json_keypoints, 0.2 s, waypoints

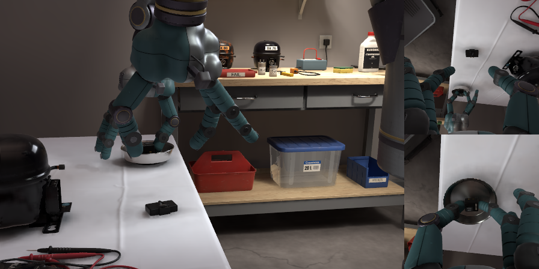R 337 -724 50, 1 -3 -100, 87 -50 3, 32, tips 0 -32 232, 37 124 232, 0 29 234, -37 124 232. L 609 -417 159, -17 -27 -95, 87 -50 -2, 94, tips 0 63 232, 37 -160 210, 0 -60 234, -37 -160 211. Camera 1230 107 359, -79 -57 -23, -58 81 1
{"right": {"points": [335.4, -720.0, 169.8, 314.3, -710.9, 49.2, 359.6, -737.0, 50.6], "thumb": [0.0, -31.8, 231.7], "index": [36.8, 123.6, 232.3], "middle": [0.0, 28.9, 234.4], "ring": [-36.8, 123.6, 232.3]}, "left": {"points": [629.3, -385.0, 273.0, 658.3, -445.6, 158.3, 559.0, -388.7, 160.3], "thumb": [0.0, 62.7, 231.6], "index": [36.8, -160.0, 210.5], "middle": [0.0, -60.1, 234.3], "ring": [-36.8, -159.7, 210.7]}}

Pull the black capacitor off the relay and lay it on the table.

{"right": {"points": [335.3, -719.9, 163.8, 321.1, -714.8, 43.3, 353.4, -733.4, 44.5], "thumb": [0.0, -20.2, 227.9], "index": [36.9, 123.7, 232.3], "middle": [0.0, 12.1, 228.6], "ring": [-36.9, 123.7, 232.2]}, "left": {"points": [632.8, -382.1, 281.0, 660.9, -442.2, 165.6, 561.2, -384.7, 168.9], "thumb": [0.0, 63.2, 231.6], "index": [36.9, -165.2, 205.4], "middle": [0.0, -60.5, 234.3], "ring": [-36.9, -165.3, 205.3]}}
